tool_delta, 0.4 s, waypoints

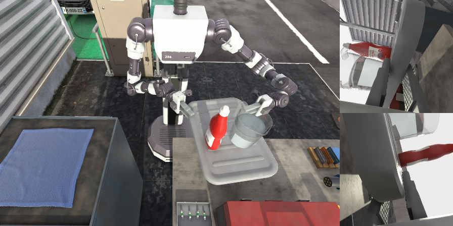R 116 634 465, 55 -3 -83, 0 -100 3, 23. L 361 634 497, -92 -1 -38, 1 100 -4, 23. Camera 1753, 1 79 61, 100 -1 0

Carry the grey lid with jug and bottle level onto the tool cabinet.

R362528451495503497477 L529475643499497503477
